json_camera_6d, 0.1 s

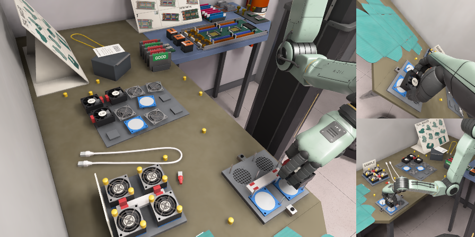R 304 131 617, -15 61 78, -86 32 -41, 55, tips 20 18 149, 31 92 150, 8 93 150, -13 52 68. Base. Camera 594, 5 -72 -69
{"arm": {"position": [0.304, 0.131, 0.617], "rotation": [0.496, 0.728, -0.472, -0.855, 0.317, -0.410], "gripper": 0.055, "thumb": [0.020, 0.018, 0.149], "index": [0.031, 0.092, 0.150], "middle": [0.008, 0.093, 0.150], "ring": [-0.013, 0.052, 0.068]}, "base": [0.000, 0.000, 0.000]}

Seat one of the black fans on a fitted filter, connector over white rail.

{"arm": {"position": [0.305, 0.134, 0.619], "rotation": [0.501, 0.724, -0.474, -0.854, 0.324, -0.408], "gripper": 0.040, "thumb": [0.020, 0.029, 0.148], "index": [0.031, 0.086, 0.149], "middle": [0.008, 0.088, 0.149], "ring": [-0.013, 0.051, 0.068]}, "base": [0.000, 0.000, 0.000]}
